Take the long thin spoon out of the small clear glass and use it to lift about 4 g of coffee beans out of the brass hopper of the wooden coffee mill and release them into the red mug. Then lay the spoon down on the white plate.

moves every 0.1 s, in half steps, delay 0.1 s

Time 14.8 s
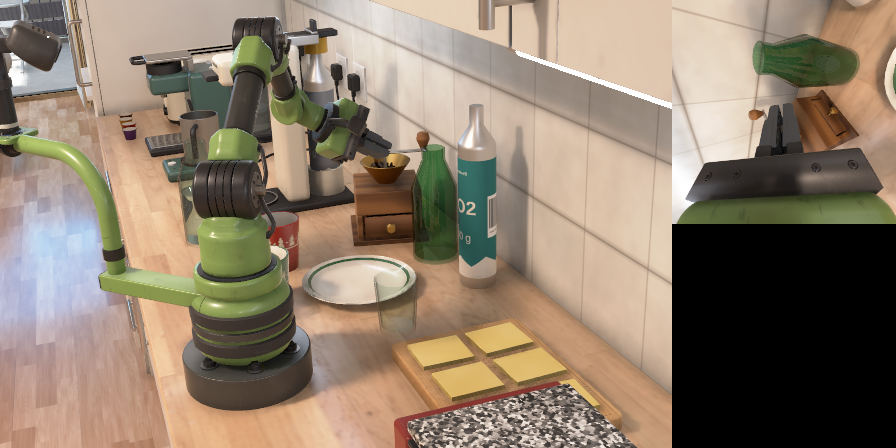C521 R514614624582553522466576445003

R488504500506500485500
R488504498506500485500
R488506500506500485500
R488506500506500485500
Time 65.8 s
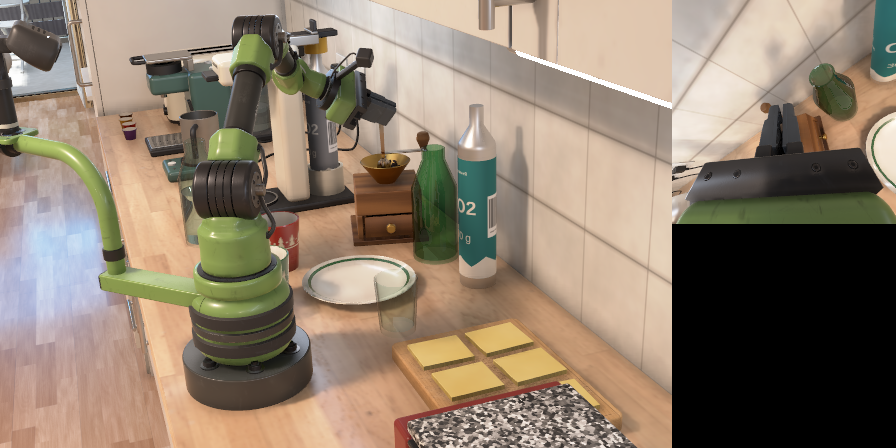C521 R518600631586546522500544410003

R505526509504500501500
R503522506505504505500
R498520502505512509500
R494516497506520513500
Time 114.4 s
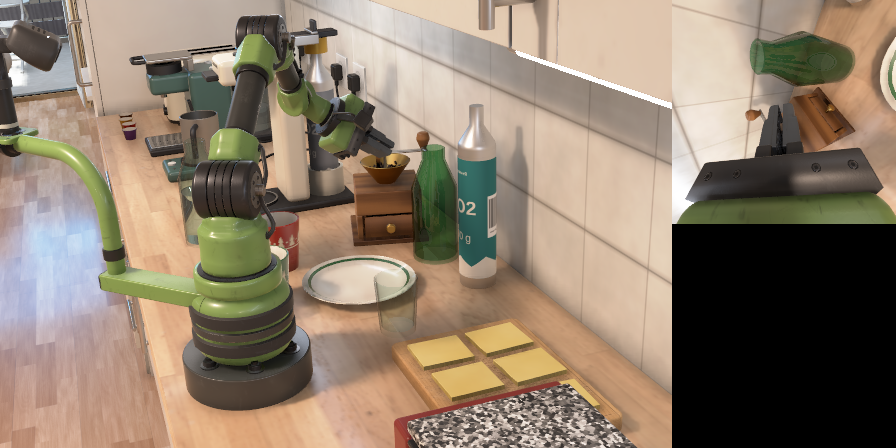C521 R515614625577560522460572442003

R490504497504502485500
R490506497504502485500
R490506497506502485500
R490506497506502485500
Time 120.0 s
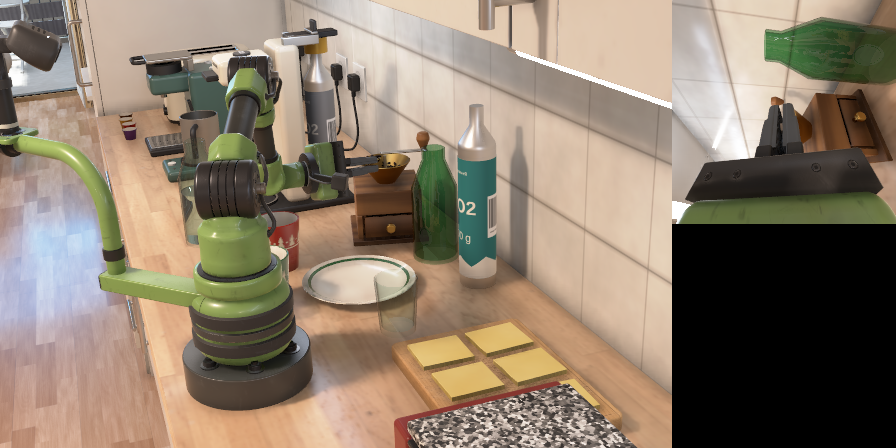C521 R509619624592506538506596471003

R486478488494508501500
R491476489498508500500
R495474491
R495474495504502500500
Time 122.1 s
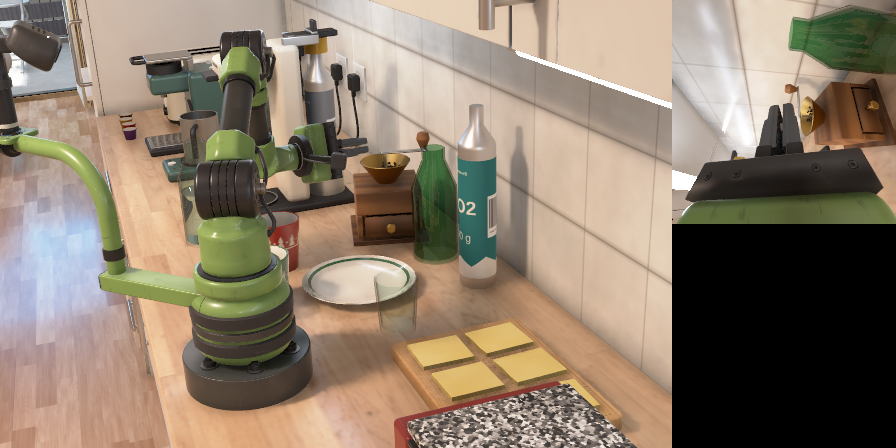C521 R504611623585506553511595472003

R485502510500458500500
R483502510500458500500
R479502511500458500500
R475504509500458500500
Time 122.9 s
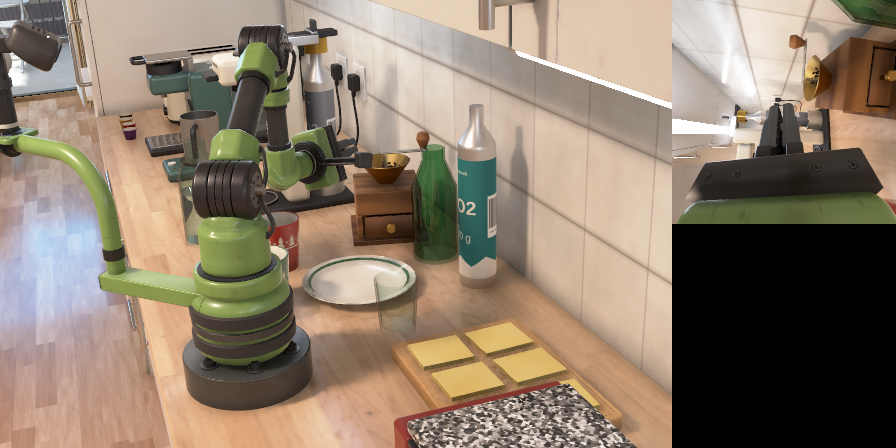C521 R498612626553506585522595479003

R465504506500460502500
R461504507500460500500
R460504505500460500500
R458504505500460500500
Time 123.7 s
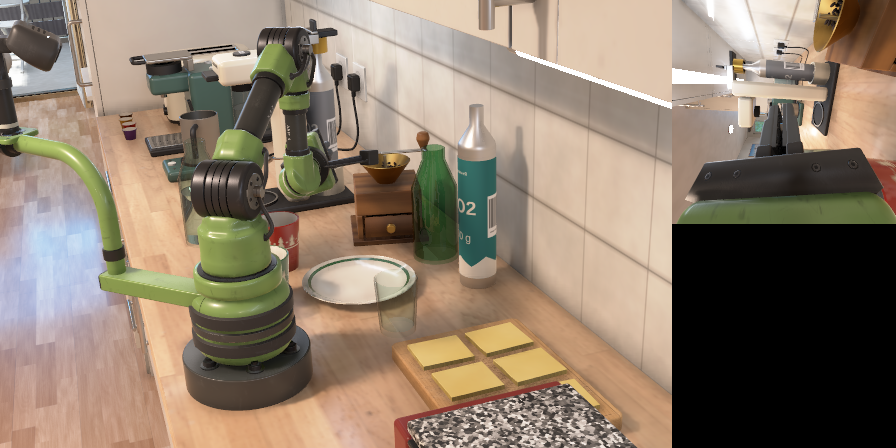C521 R486613628515507599528595489003

R462508501500458500500
R466510500500458500500
R473512497500460500500
R481512496500460500500
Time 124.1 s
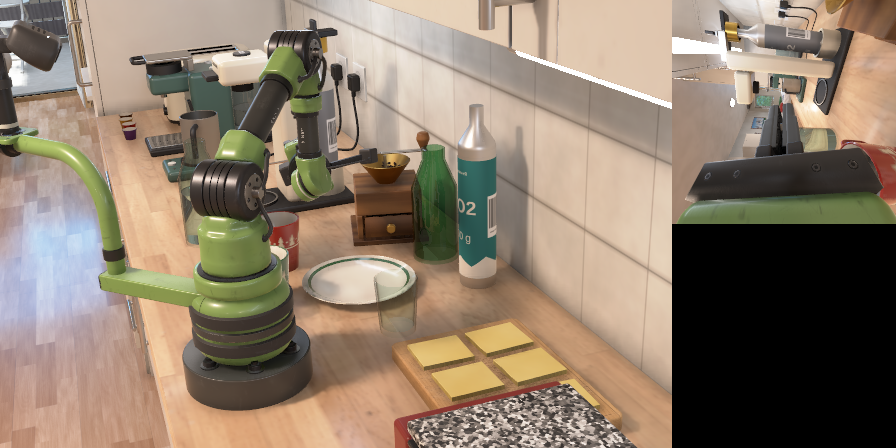C521 R480614628490506599530595497003

R491514495500462500500
R503516492500464500500
R519520490500466500500
R533522488500470500500
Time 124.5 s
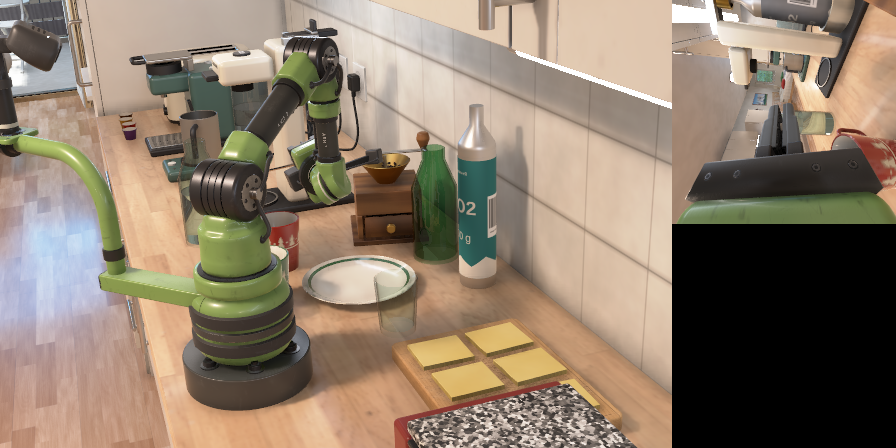C521 R478616628472506596530595503003

R545524486500474500500
R553524485500480500500
R558524483500484500500
R562524482498486500500
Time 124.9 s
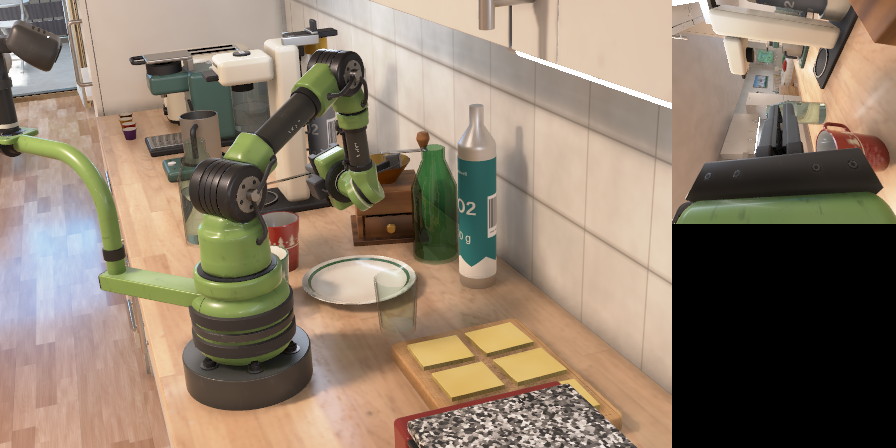C521 R485620626457506590529595508003

R563522484498490500500
R559520487498492500500
R551518490500494500500
R541514491500494500500
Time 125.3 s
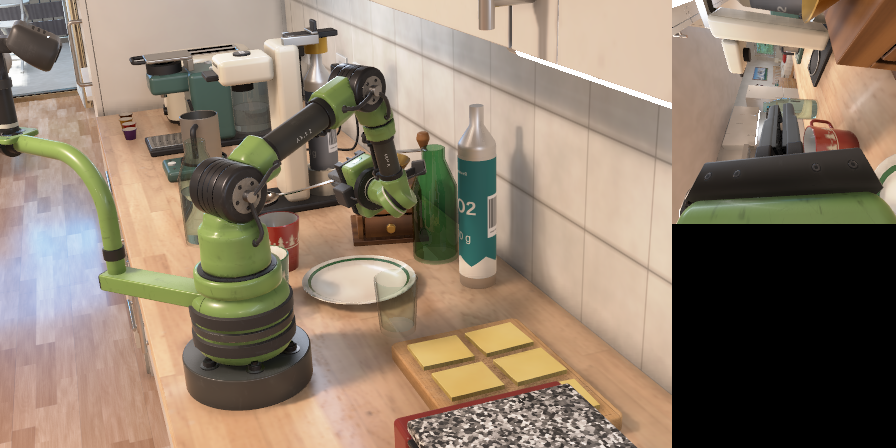C521 R495624623451507587529595509003

R532510494
R522506495
hold
R506502499
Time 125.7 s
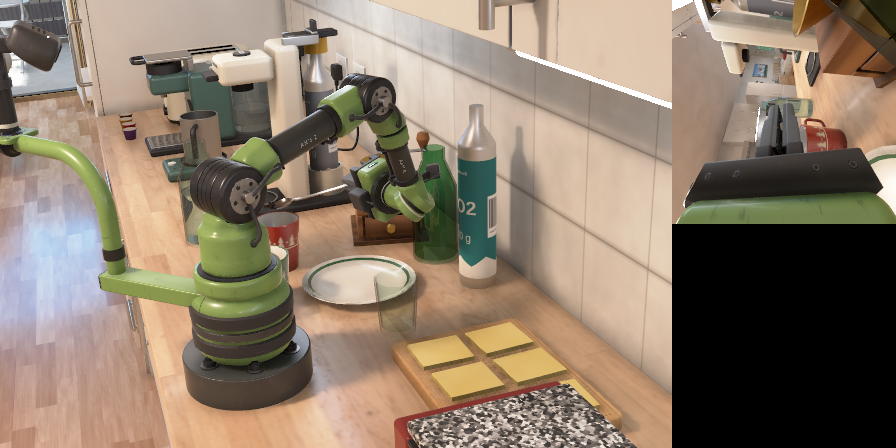C521 R499625622449507586529595510003

hold
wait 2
R500502500500500496500
R496506500501500490500
R492508499500500480500
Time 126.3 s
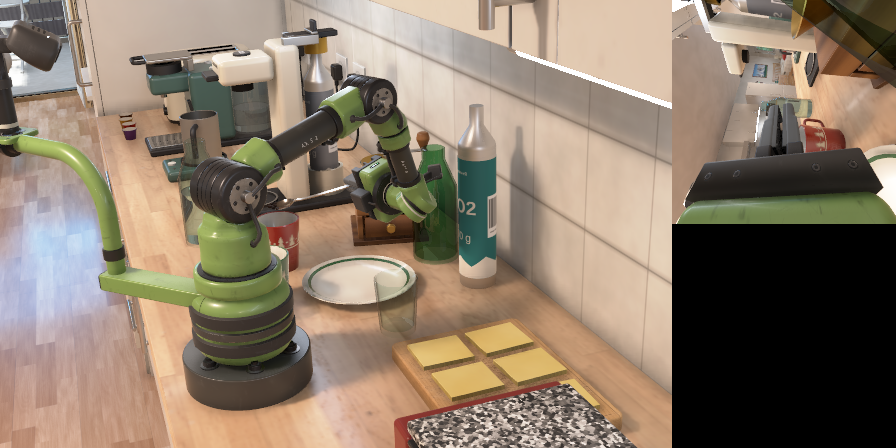C521 R500625622449507586529595509003

R488506500498500470500
R482496498495502460500
R478484499492504455500
R471472498492504451500
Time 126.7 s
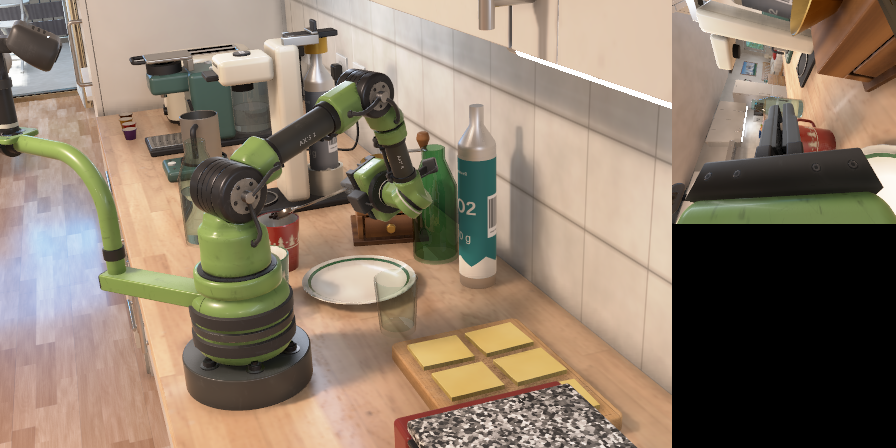C521 R498626622451514586542590509003

R468466498490506449500
R464466500490506449500
R462468501490506451500
R466476502493504461500
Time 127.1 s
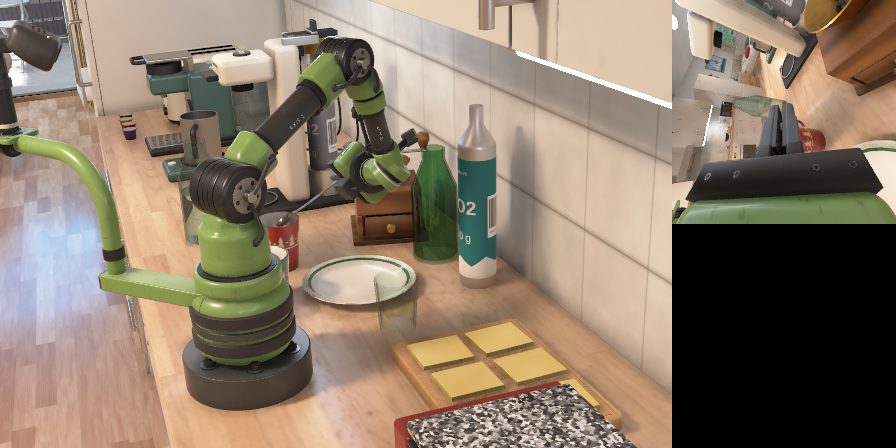C521 R494622622460531586565576502003

R474482501494502470500
R484490500
R492494499499500490500
hold
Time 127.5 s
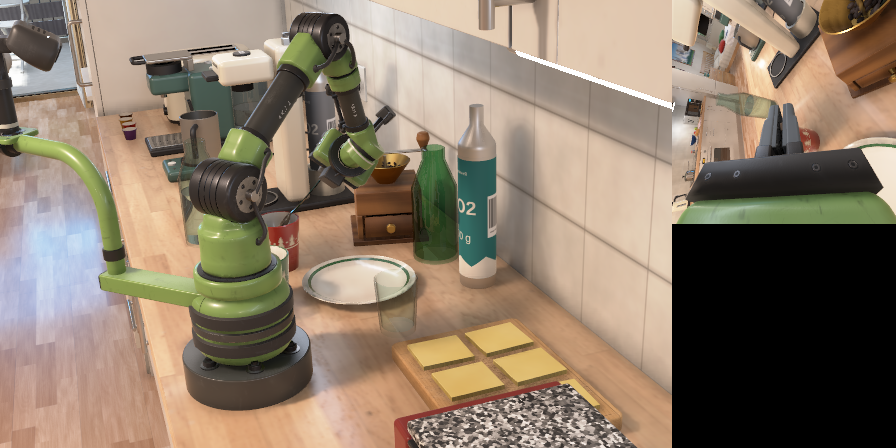C521 R489618622469541586578563498003

hold
hold
hold
R504496498500504504500
R509490495499506510500
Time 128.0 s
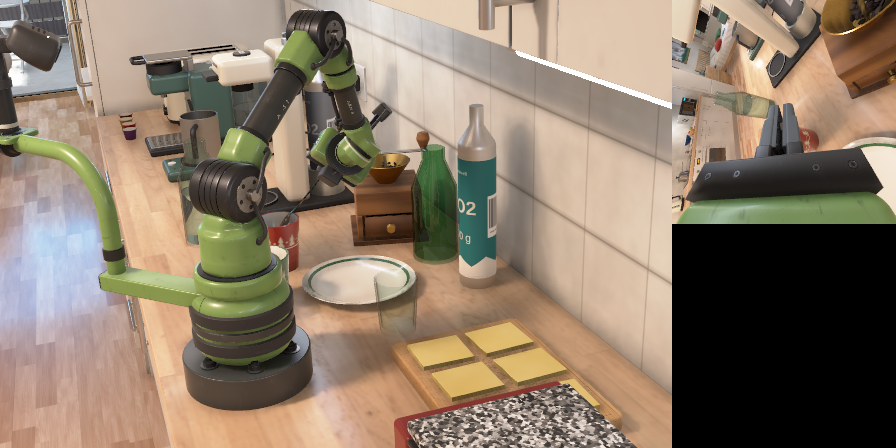C521 R489618622469542586579561498003

R517480490500508518500
R523474487499508526500
R524472485498500531500
R522476485492488529500
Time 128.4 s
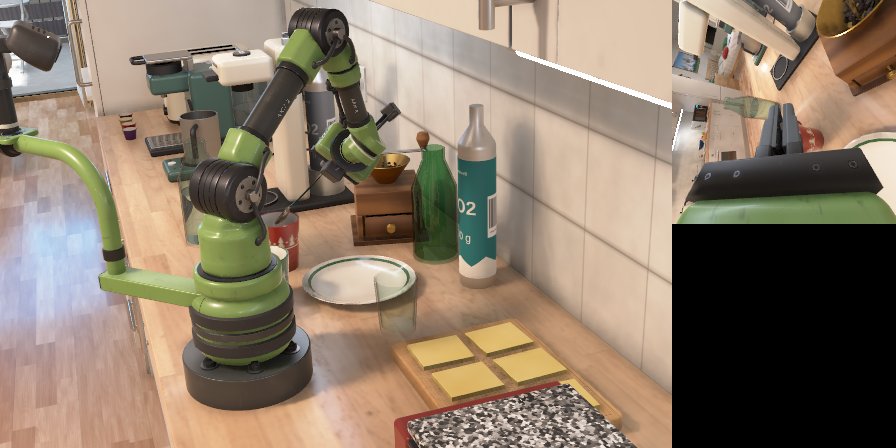C521 R491615621469539587573569495003

R512484486485470524500
R504496487478452515500
R498506484470440502500
R497512478467436490500
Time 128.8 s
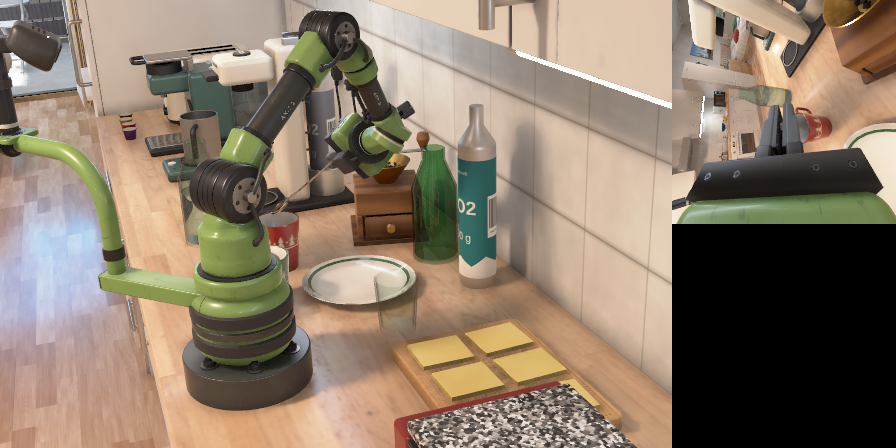C521 R493613619450540577564577501003

R497516474463436476500
R497520472462436468500
R495530474461436463500
R493540479463438458500
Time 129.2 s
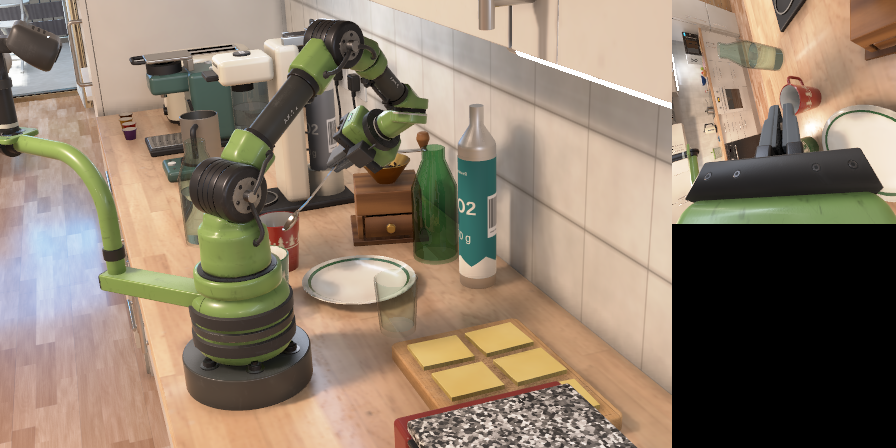C521 R492615615434559547570570510003

R492556483462440456500
R491568489464440454500
R489578493466440452500
R489582495466438452500
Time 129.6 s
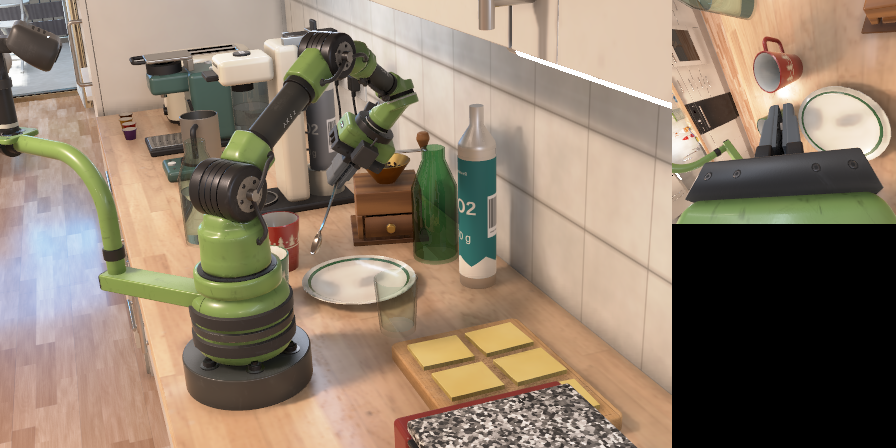C521 R491624612441580511580556522003

R491580495466438452500
R493578493466440454500
R495572491468442456500
R497566490468446458500
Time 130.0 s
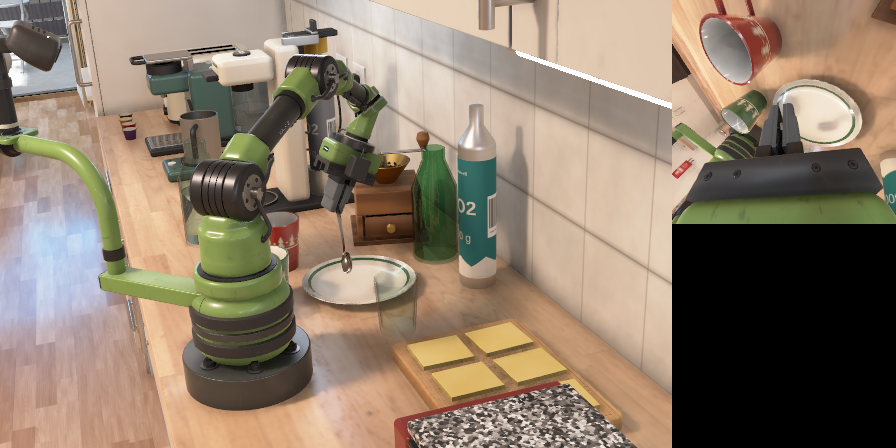C521 R489636611464591479581542540003

R499560490473456465500
R499554490481466474500
R499550492488478483500
R500546496
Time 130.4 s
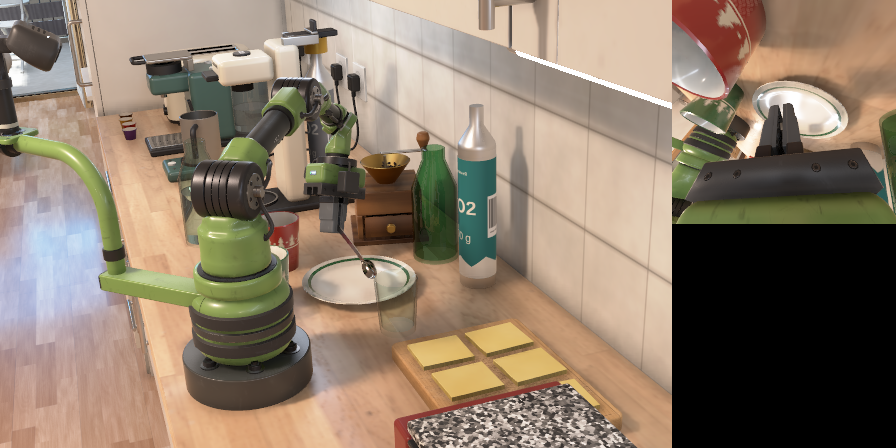C521 R489646610488591460577534554003

R500544498
R500540500
R500532500
R500522500
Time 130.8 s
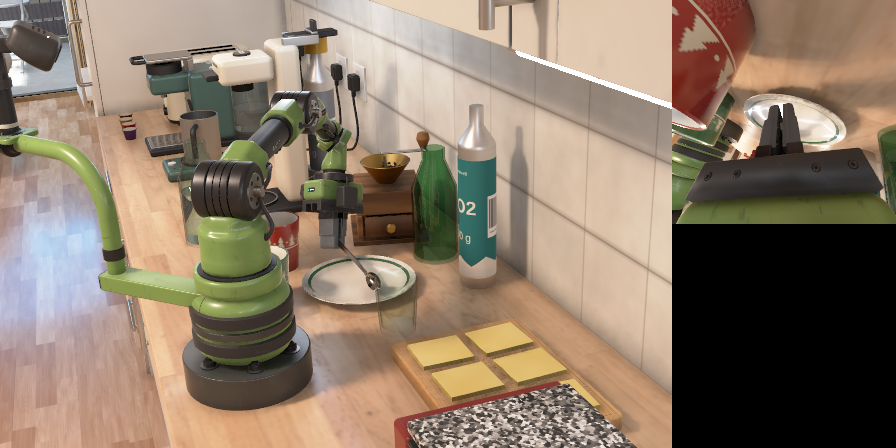C521 R489653609492590458576533556003

hold
R500506500
hold
hold
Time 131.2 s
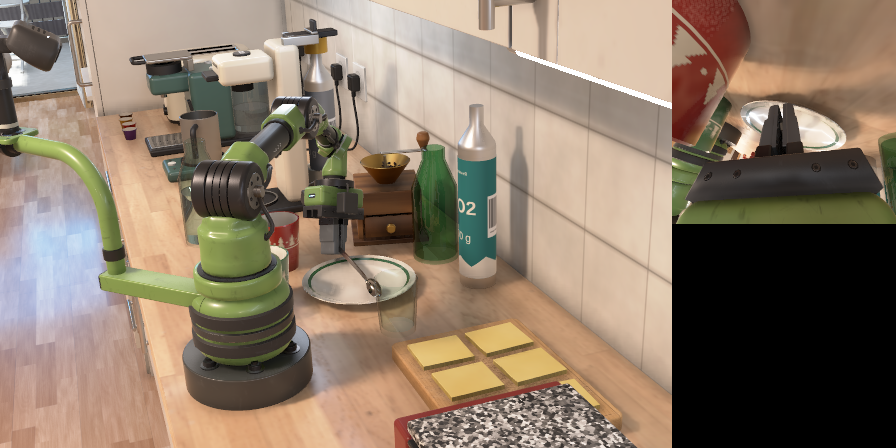C521 R489655609492590458576533556003

hold
R500500500498500500519
hold
hold
hold
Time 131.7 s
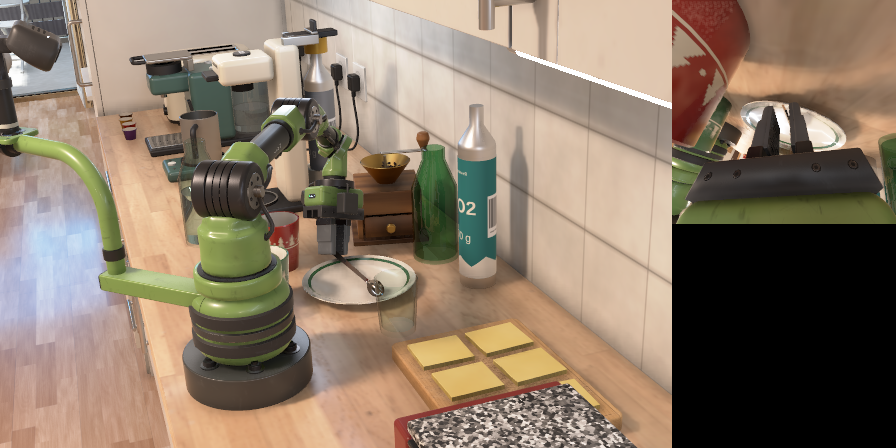C521 R489655609492590458576533556022

hold
hold
R500494500
R500486500
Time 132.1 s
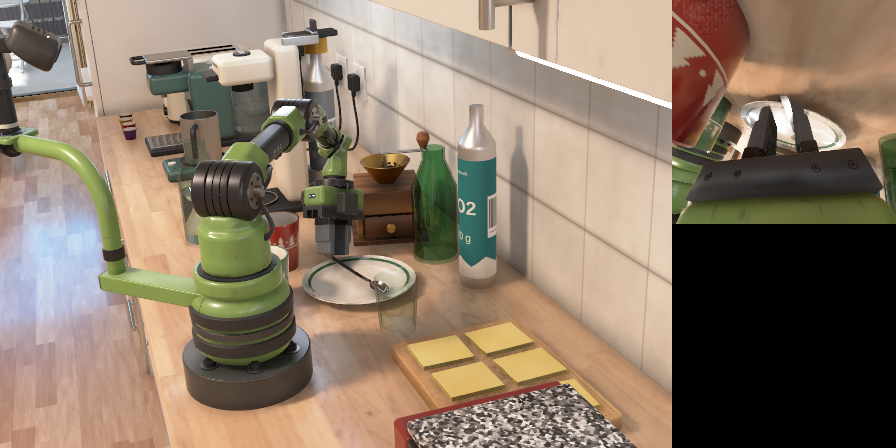C521 R489655609492590457576533556022

R500472500
R500458500
R500440500
R500424500
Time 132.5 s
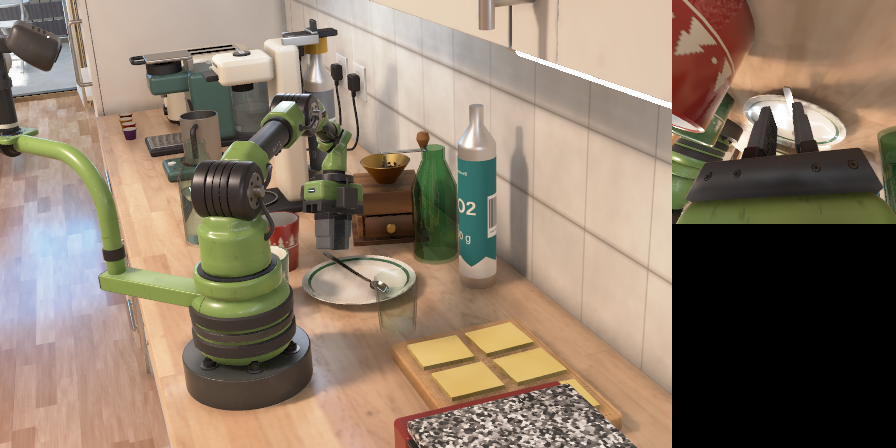C521 R489651609492590457576533556022

R500412500
R500408500
R500420500
R500440498500500500500
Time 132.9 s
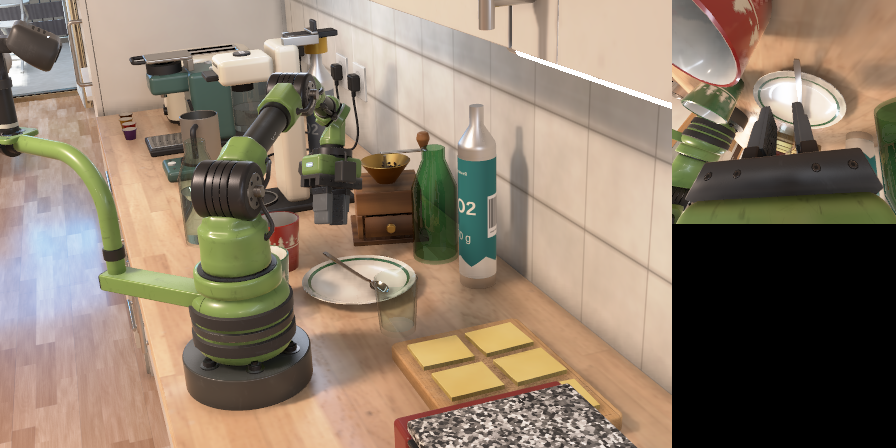C521 R489639610492590458576533556022

R500464498
hold
hold
hold
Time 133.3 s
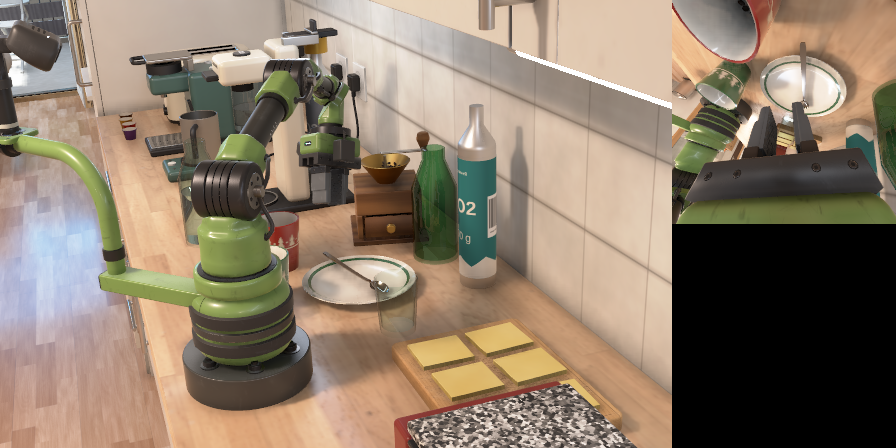C521 R489631609492590458576533556022

hold
hold
hold
hold
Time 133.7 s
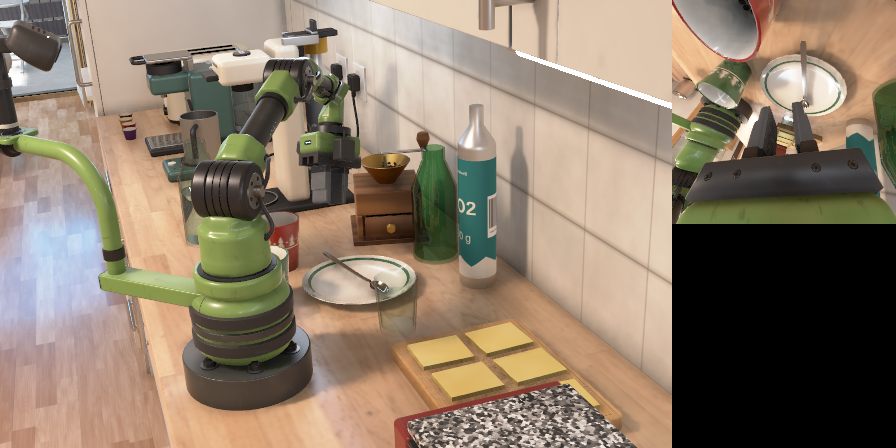C521 R489631609492590458576533556022

hold
hold
hold
hold
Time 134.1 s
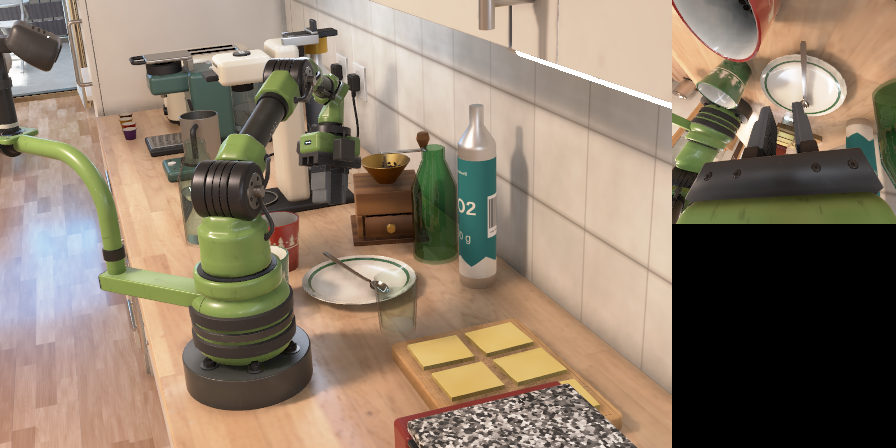C521 R489631609492590458576533556022

done
